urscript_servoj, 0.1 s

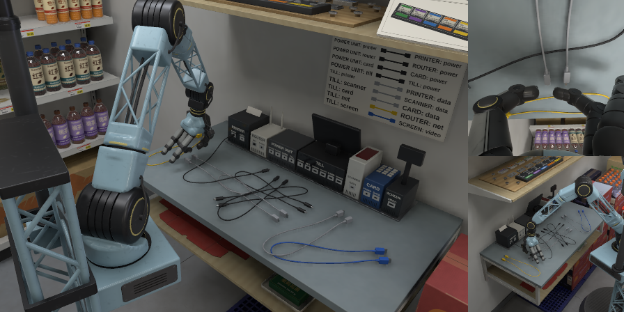R joints -43 36 2 101 12 36 -151, 536 522 43, -1 18 -98, -99 -12 -1, 23, tips 0 -24 157, 30 125 157, 0 22 160, -30 125 157. Torso joints 456. Base. Camera -126 -818 851, 47 73 -49, 85 -53 2
servoj([-0.7542, 0.6286, 0.0308, 1.7679, 0.2025, 0.6367, -2.6423])
rq_move(216)
set_thumb([0.000, -0.024, 0.157])
set_index([0.030, 0.125, 0.157])
set_middle([0.000, 0.022, 0.160])
set_ring([-0.030, 0.125, 0.157])
set_torso([0.456])
set_base([0.000, 0.000, 0.0000])

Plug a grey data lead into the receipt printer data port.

servoj([-0.7266, 0.6314, 0.0386, 1.7925, 0.2080, 0.6155, -2.6885])
